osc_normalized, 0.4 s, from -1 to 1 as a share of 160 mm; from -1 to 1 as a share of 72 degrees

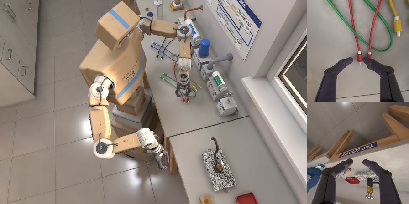R 454 -426 111, 44 -15 -88, -4 98 -19, 23, tips 0 -20 146, 0 20 147. L 395 92 51, 4 -6 -100, 88 47 1, 23, tips 0 20 146, 0 -20 147. Base. Camera 574 -733 1328, -24 47 -85, 93 36 -6

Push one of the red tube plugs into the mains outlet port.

[0.000, 0.000, 0.000, 0.000, 0.000, 0.000, 0.62, 0.000, 0.000, 0.000, 0.000, 0.000, 0.000, 0.007, -0.002, -0.038, 0.001, 0.001, -0.003, 0.63, 0.000, 0.000, 0.000, 0.000, 0.000, 0.000, 0.000, 0.000, 0.000]
